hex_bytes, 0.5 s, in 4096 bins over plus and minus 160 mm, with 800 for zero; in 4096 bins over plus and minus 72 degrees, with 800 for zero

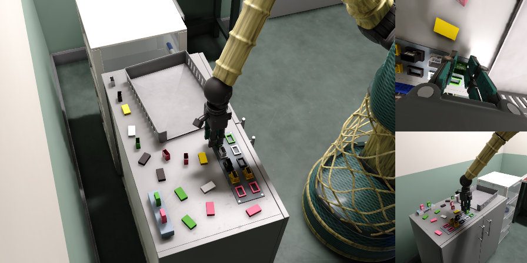R 76 1223 964, -1 100 0, -34 -1 94, 25. Base. Camera 1264, 1 78 63, 100 -2 0

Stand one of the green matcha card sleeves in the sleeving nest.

8037FC7FE8067FF805AD5800800800
